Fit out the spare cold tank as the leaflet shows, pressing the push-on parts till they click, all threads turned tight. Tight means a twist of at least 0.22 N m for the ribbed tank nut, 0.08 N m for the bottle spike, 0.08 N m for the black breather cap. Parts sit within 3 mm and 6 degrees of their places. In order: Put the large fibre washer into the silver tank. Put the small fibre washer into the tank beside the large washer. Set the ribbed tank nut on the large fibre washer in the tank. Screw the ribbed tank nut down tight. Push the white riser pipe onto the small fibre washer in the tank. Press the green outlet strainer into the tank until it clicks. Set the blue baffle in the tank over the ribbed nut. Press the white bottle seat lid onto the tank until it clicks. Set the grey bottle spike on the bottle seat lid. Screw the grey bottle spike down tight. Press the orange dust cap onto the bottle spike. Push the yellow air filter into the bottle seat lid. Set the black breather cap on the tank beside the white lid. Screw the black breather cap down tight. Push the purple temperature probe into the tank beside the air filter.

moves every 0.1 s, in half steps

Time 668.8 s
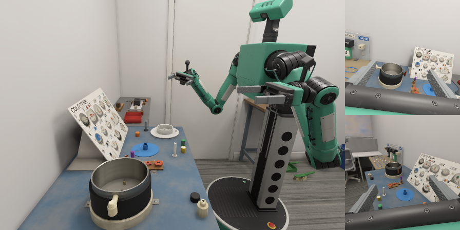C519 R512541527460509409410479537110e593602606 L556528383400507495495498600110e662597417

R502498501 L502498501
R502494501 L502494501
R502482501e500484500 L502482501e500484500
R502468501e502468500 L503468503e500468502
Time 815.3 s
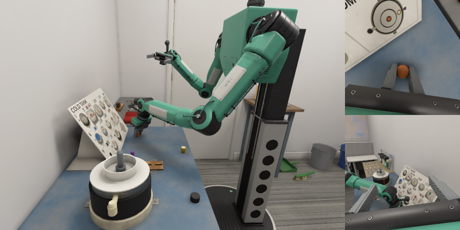C519 R478512539460509409410479537110e569568600 L455619494471593523563500577023e537563417

L503448495
L502420483498492500500
L503402464496486501500e476474461
L507396445496480499500e476470448
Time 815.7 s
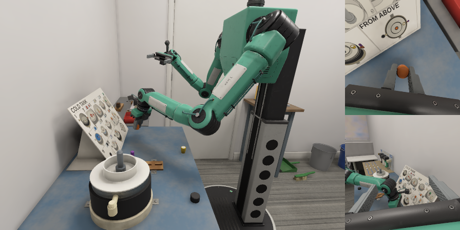C519 R478512539460509409410479537110e569568600 L455603491469593521559502581023e535560411

L508402428496474499500
L509410415498470499500
L509418405498470500500
L509426399500472500500
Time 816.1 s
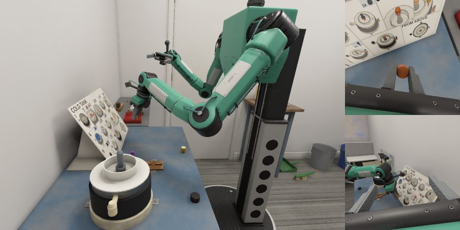C519 R478512539460509409410479537110e569568600 L457586476466593513543503590023e534556399

L510432392502472500500e504466425
L511438388501470498500e506462418
L511444388501470498500
L511450388501472498500e521468429
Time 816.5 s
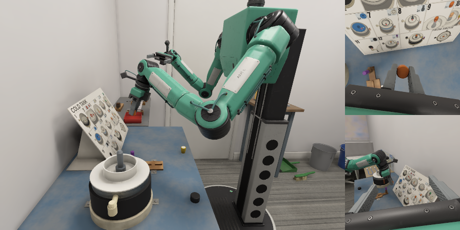C519 R478512539460509409410479537110e569568600 L458572453465593507523502597023e537549382

L512454384501472498500e522452418
L513458381500472500500e529454420
L513462381500472500500
L513468381500472500500
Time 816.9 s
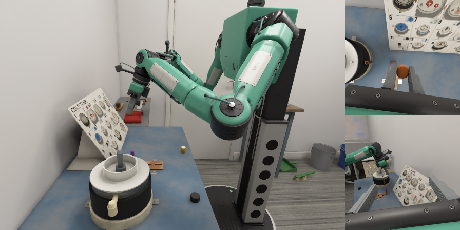C519 R478512539460509409410478537110e570568600 L461561424465594499499501600023e544541365

L513470379500472500500
L513476379500472500500
L513480379500470502500
L513488379499472502500
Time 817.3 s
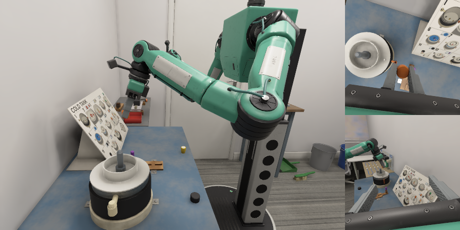C519 R478512539460509409410478537110e569568600 L463556398465593492478500597023e555533353

L513496379499476504500
L512510385499484502500
L511522398499492502500
L507532432e537494484
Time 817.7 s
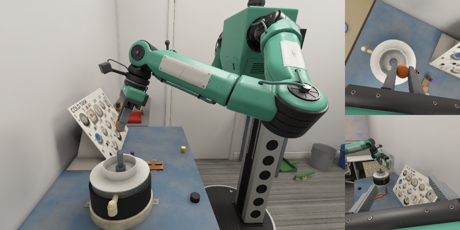C519 R478512539460509409410478537110e569568600 L466558373465593487465500594023e568526343

L506534466
L504522491
L502504500
hold
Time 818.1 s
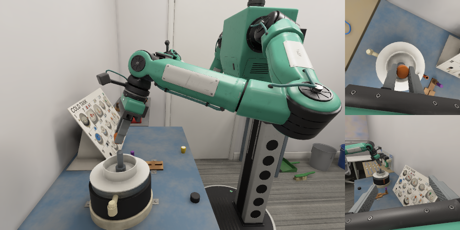C519 R478512539460509409410478537110e569568600 L466563368464592487465500594023e571527343

hold
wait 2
L501498504
L501498506
hold
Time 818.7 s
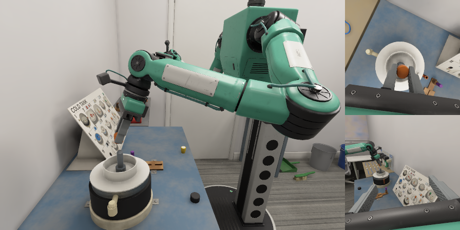C519 R478512539460509409410478537110e569568600 L466563369464593487465500594023e571527343

hold
hold
L502512501
L502524501
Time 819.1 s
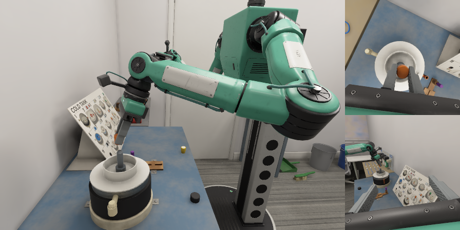C519 R478512539460509409410478537110e569568600 L466564369464592487465500594023e571528343

L502530500
L502526500
L502522501
L502518501
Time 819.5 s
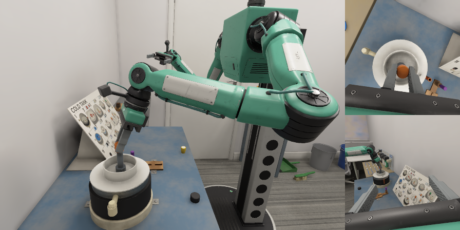C519 R478512539460509409410478537110e569568600 L466571369464593487465500594023e572529344

hold
L502500501
hold
L502498501
L502500501
L502510501
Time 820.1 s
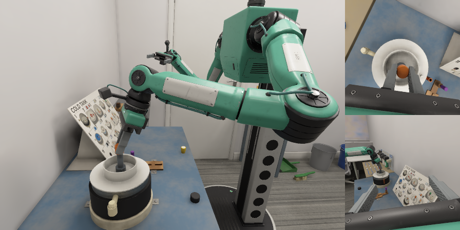C519 R478512539460509409410478537110e569568600 L466572369464592487465500594023e572530344

L502520501
L502524501
L502524501
L502526501
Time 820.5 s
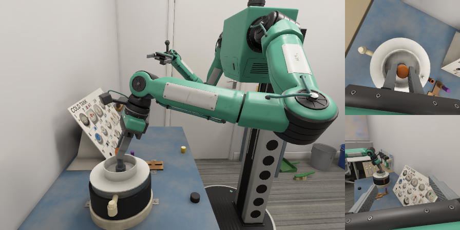C519 R478511539460509409410478537110e569568600 L466575369464592487465500594023e573531344

L502536500
L502536500
hold
hold
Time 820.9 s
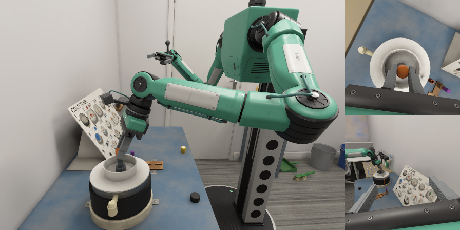C519 R478512540460508409410478537110e569568599 L466576369463592486465500594023e573532345

hold
hold
L502526500
L502516500
L502506500
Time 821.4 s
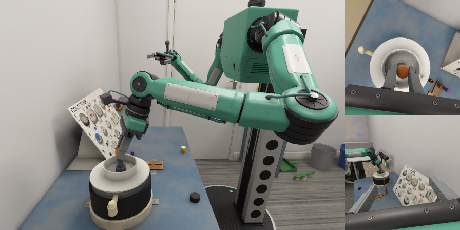C519 R478512539460509409410479537110e569568599 L466576369463592486465500594023e573531345

L502496500
L502494500
hold
hold
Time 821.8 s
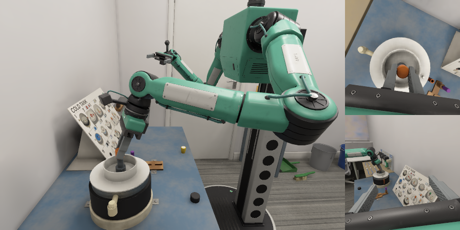C519 R478512539460509409410478537110e569568600 L466576369464593487465500594023e573531344

hold
hold
L502496500498498500514
hold
L500498500
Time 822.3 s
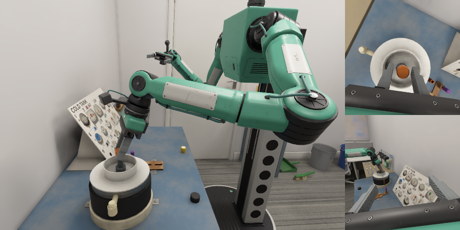C519 R478511539460509409410478537110e569568600 L466575368464592486465500594037e573531344

hold
hold
hold
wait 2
L504476501
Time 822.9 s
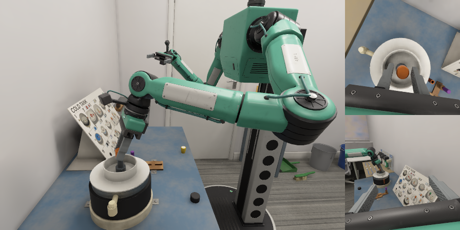C519 R478512539460509409410478537110e569568600 L466576369464592486465501594037e572531345

L505454503
L504446516500502500500
L509454535500504500500
L523474566499510496500
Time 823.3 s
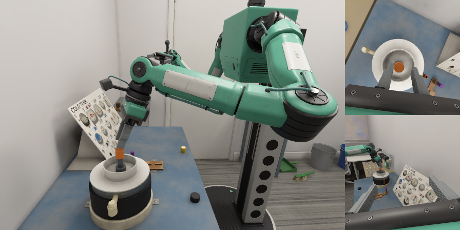C519 R478512539460509409410478537110e569568600 L467566372464592487466500594037e571529344

L536492594499518494500
L550508607498524492500
L560518606498528492506
L565526603497528495500
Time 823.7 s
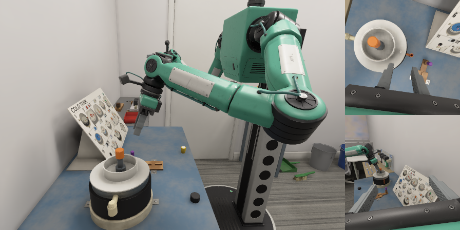C519 R478512539460509409410479537110e569568600 L476567394467594491482503598042e569532346

L569530600497528495500
L572532597499528494500
L575536592499528496500
L579540589499528496500
